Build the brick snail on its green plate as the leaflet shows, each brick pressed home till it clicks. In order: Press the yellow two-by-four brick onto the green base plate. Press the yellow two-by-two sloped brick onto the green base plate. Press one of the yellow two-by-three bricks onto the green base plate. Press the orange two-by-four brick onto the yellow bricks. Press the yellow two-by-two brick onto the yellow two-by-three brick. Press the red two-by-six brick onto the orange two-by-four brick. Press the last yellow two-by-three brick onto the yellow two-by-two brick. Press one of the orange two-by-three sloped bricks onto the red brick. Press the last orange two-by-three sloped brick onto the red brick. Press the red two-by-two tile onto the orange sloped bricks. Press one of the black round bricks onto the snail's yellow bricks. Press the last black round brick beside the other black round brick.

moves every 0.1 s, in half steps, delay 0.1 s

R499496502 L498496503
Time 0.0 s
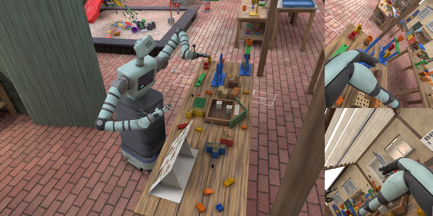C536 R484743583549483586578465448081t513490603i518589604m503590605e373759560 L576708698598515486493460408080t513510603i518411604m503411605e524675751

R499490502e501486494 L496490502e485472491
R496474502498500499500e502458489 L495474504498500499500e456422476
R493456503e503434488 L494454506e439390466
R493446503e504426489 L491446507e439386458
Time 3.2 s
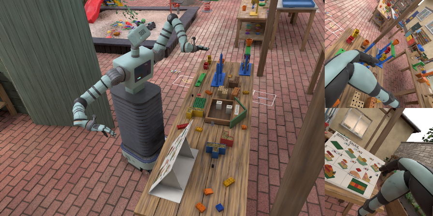C536 R397737510558580489571443459081t513490603i518589604m503590605e334731590 L576693699598515486493461408080t513510603i518411604m503411605e509641738

R430466530467482504500e481490528
R457478521480490502500e489496519
R481488512491494499500e495498509
R495494504497498501500e498498503
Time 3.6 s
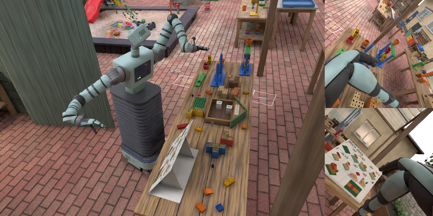C536 R387732514559579481575438475081t513490603i518589604m503590605e331730594 L576693699598515486493461408080t513510603i518411604m503411605e509641738

hold
R501496503
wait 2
R500494504
R499492506
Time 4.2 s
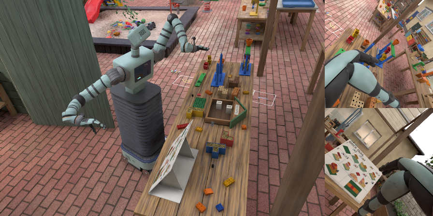C536 R387732514558579481575439475081t513490603i518589604m503590605e331730594 L576693698598515486493461408080t513510603i518411604m503411605e509641738

hold
hold
R501514503
R501530503500498500500
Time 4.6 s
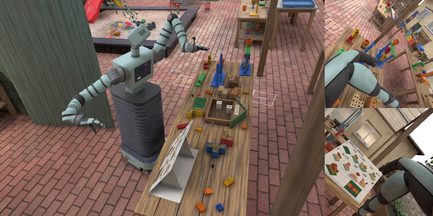C536 R387733514558579481575439475081t513490603i518589604m503590605e331731595 L576693699598515486493461408080t513510603i518411604m503411605e509641738

R501522503
hold
hold
hold
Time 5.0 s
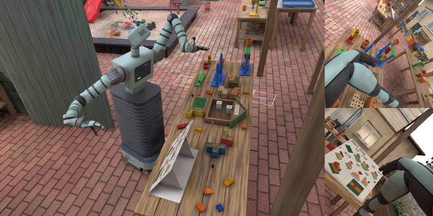C536 R387736514559579481575439476081t513490603i518589604m503590605e332733595 L576693698598515486493461408080t513510603i518411604m503411605e509641738

hold
Li501500500
Lm501500500
Li502500500m502500500
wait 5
B502499499
B506495496
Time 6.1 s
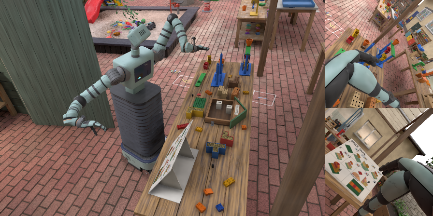C536 R387736514558579481575439476081t513490603i518589604m503590605e332733595 L576693698598515486493461408080t513510603i520411604m505411605e509641738

B512489491
B519484486
L500498488500500500500 B525479481
L502498489 B531474477
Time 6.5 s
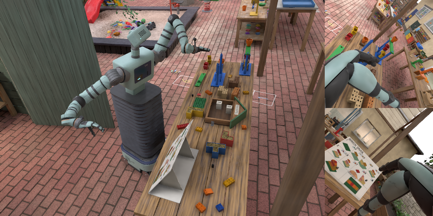C536 R383736509558579479574438474081t513490603i518589604m503590605e331733589 L578693686597514483490460409080t513510603i520411604m505411605e513641724

B536469473
B540465469
B544461467
B547459465
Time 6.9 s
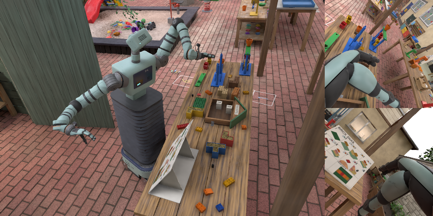C536 R372736491556579474572439467081t513490603i518589604m503590605e326733575 L582693650596515475482460410080t513510603i520411604m505411605e521641693

B549457463
B550455461
B551454461
B551454461
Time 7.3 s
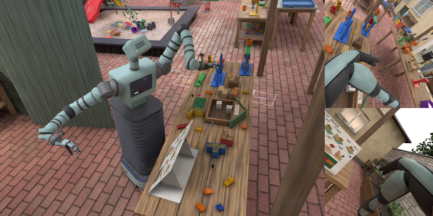C536 R354736468552579468568439459081t513490603i518589604m503590605e319733557 L581693602592515464472460413080t513510603i520411604m505411605e526641652

B551455461
B549457463
B546460465
B543462467
